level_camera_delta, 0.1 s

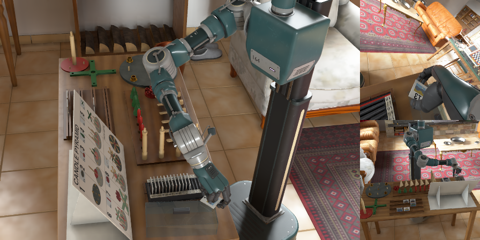R 158 1085 962, -1 100 1, 80 1 -61, 46, tips 15 13 124, 24 74 125, 7 74 125, -10 42 57, -22 42 52. Base. Camera 1155, 3 63 78, 100 -5 0

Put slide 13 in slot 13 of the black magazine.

R501495499499509500485t501508499i500497499m500496499r500499501l500500500 B500500500
